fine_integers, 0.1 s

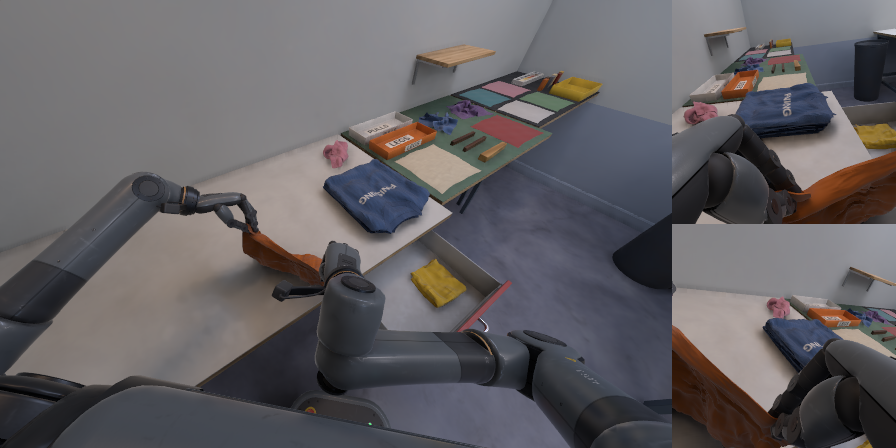R 373 72 994, 17 30 -94, 98 -11 14, 0, tips 14 42 124, 24 49 125, 6 53 125, -13 48 121. L 470 282 990, -15 -49 -86, -87 47 -11, 0, tips 15 -43 122, 24 -50 125, 6 -50 126, -13 -48 121. Base. Head 9 49. Camera 128 12 1437, 65 10 -75, 15 -99 0
37258,7202,99409,-22029,-20196,-5051,0,1424,4228,12364,2367,4939,12460,560,5267,12519,-1263,4777,12077,47048,28219,98982,13486,-23442,5003,0,1494,-4268,12205,2374,-5018,12484,560,-4961,12596,-1264,-4798,12117,0,0,0,1504,8490

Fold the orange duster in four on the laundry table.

39168,6158,102252,-22339,-20381,-5396,0,2293,8063,10151,2170,2576,11165,560,3925,11835,-1241,4836,12077,49121,27296,101826,12565,-23969,5168,49,2200,-7620,10301,2172,-2696,11278,560,-3625,11793,-1308,-4784,12116,-5,0,3,1508,8486
